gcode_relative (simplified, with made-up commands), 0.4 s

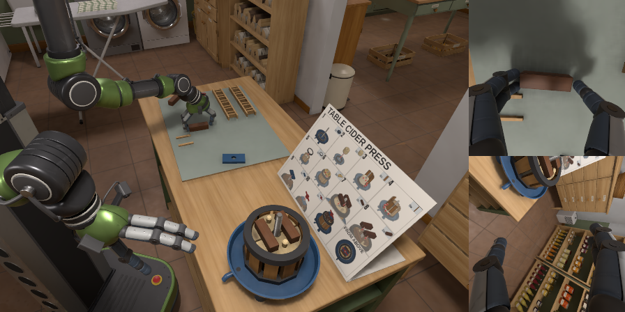R 458 -170 295, 76 10 -64, 63 9 77, 126, tips 0 -75 146, 12 74 147, -12 74 147. L 254 543 33, -11 18 -98, 86 51 0, 84, tips 0 51 146, 12 -50 147, -12 -50 147. Base. Camera 639 -407 773, -18 72 -67, 97 25 1

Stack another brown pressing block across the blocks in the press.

T2 G91 G1 X-0.1 Y-0.1 Z2.5 A0.0 B0.0 C0.0 S61.2
T2 M100 (thumb) 0.0 -11.3 -0.1
T2 M100 (index) 0.0 7.8 -0.1
T2 M100 (middle) 0.0 7.8 -0.1
